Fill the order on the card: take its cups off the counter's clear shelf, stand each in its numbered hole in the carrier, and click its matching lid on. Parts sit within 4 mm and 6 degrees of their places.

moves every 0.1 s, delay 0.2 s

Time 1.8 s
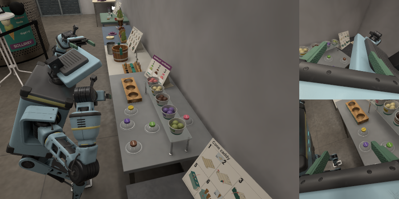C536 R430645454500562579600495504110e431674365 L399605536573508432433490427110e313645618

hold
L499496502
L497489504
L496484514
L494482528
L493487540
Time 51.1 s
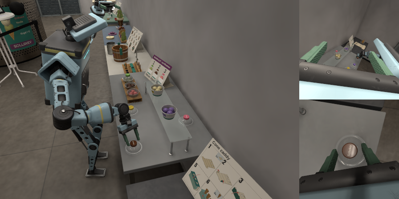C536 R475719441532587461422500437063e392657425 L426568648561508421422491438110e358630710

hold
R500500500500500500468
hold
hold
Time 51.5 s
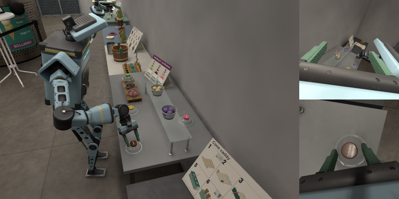C536 R475720441532587461422500437053e392657425 L426568648561508421422491438110e358630710

hold
hold
hold
R500491502500499500500
R500482508500497500500
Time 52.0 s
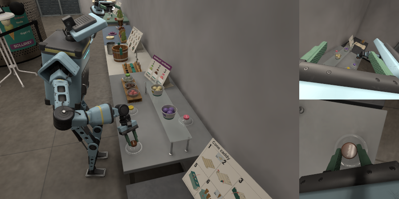C536 R475720441532587461422500437040e392657425 L426568648561508421422491438110e358630710

R500475524500493500500e504492500
R499474541500489500500
R499477550500487500500
R498483554500486501500
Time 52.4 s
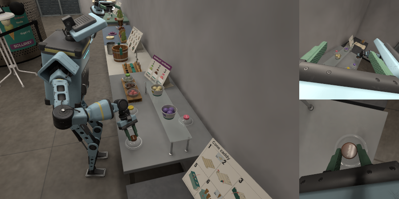C536 R475710451536586465429500429040e394654425 L426568648562508422422491438110e358630710

R499484555500484500500
R498487556500483500500
R497489557501482500500
R496491557501482500500
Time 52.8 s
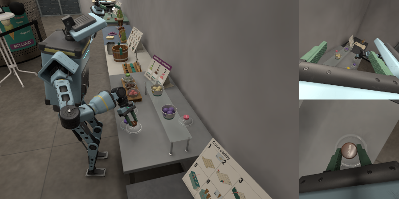C536 R474703475543586473448500415040e401660430 L426568648561508421422491438110e358630710

R496493557500482500500e525512519
R495494557500481500500
R495495556500481500500
R494496555500481500500
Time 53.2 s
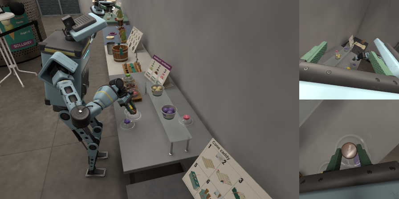C536 R471700499548586486473500404040e411666439 L426568648561508421422490438110e358630710

R494497556501481500500
R494497555501481500500
R494497555500481500500
R493497555500481500500
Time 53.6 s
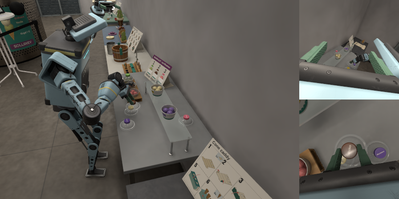C536 R468698523550586501502500400040e421671451 L426568648561508422422491438110e358630710

R493497556500481500500
R493497557501481500500e521501536
R493496557501481500500
R492496557500481500500
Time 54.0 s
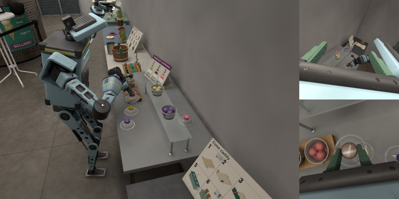C536 R465697548548586515530500405040e431673467 L426568648561508422422491438110e358630710

R491496558500482501500
R492495557501483500500
R492495557501483500500
R492495556500484500500
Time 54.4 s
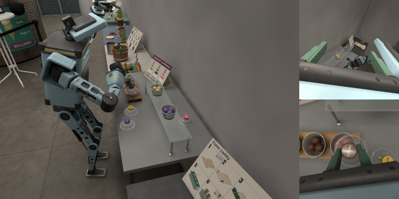C536 R462695572542587527554500416040e438673485 L426568648561508422422491438110e358630710

R492496556500486500500
R492497553501487500500
R494498542501490500500
R496499527501494500500
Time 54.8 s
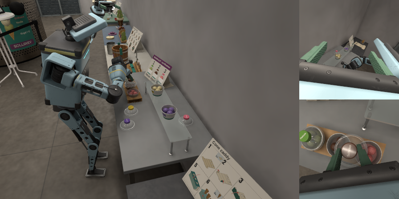C536 R458694597535587535572500430040e441670504 L426568648561508422422491438110e358630710

R498500512
R500501503500499500500
R501501500
R500500500
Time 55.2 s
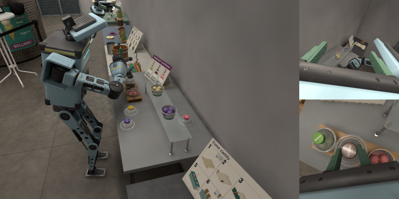C536 R457694604533587538576500434040e441669510 L426568648561508421422491438110e358630710

R499501500
R498511501
R497522502
R498523501
R499517500
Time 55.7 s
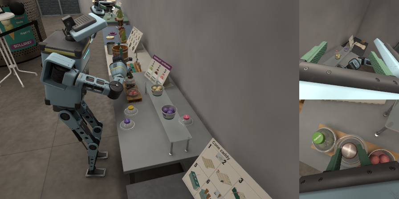C536 R456697604532587538576500434040e440671510 L426568648561508421422491438110e358630710

R499515500
R500513500
R500512500
R499512500
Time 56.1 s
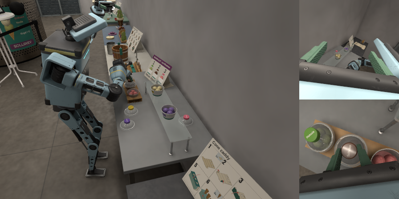C536 R456705605533587537575500434040e438674509 L426568648561508421422491438110e358630710

R499513500
hold
hold
hold
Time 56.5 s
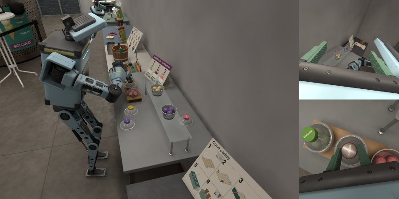C536 R456705604534586539575500434040e438675509 L426568648561508421422491438110e358630710

R499506500499500502522
R500501500
R501498501499500501500
hold
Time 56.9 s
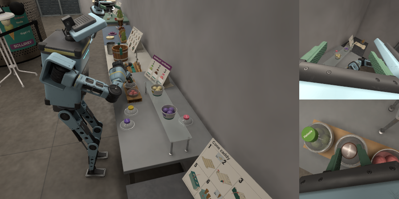C536 R456706604533586538575500434058e438675509 L427569648561508421422490438110e358630710

hold
hold
hold
hold
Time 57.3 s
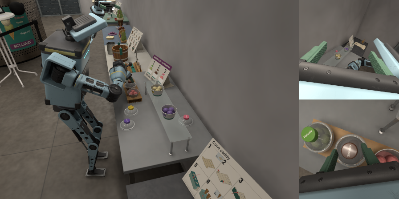C536 R456705604533587538575500434062e438675509 L426568648561508422422491438110e358630710

hold
R498492498
R498484495500501500500
R505477486500505500500
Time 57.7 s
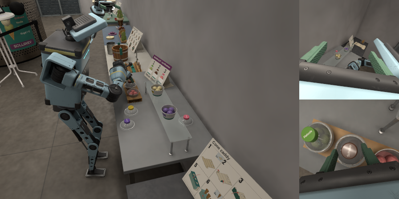C536 R456705604533587538575500434062e439674509 L426568648561508421422491438110e358630710

R513475477500509500500
R519477471500513501500
R523482468499516501500
R525484467499517501500
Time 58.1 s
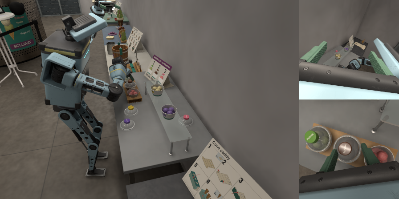C536 R460694595537587533567500425062e441670504 L426568648561508421422491438110e358630710

R524485469500516500500
R519488475500512500500
R513491483499508500500
R506495492
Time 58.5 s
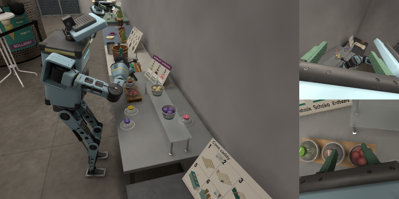C536 R470688584543587525550501413062e442667498 L426568648561508421422491438110e358630710

R502499498
hold
hold
B501499501
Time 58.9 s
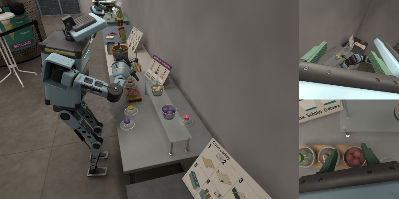C536 R472686580544587522546500411062e443666497 L426568648561508421422491438110e358630710

B508497511
B520493529
B531489545
B538487553
B537488551
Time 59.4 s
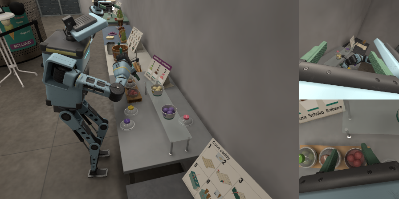C536 R475686586543587524551499414062e455666502 L426568651566507425426491434110e354630708

B528490540
R497499501500500500500 B514495521
hold
hold
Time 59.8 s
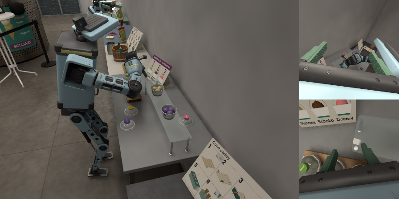C536 R488687598538588530562500422062e475666511 L431568656576508435436490424110e350630704

hold
hold
hold
hold
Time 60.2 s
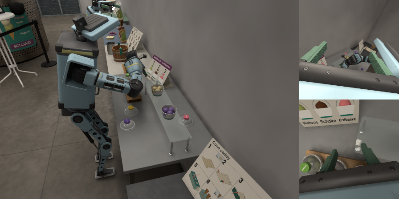C536 R486686598538587530562500421062e474666511 L428568656575508435435491424110e350630704

hold
hold
hold
R509500495500501500500
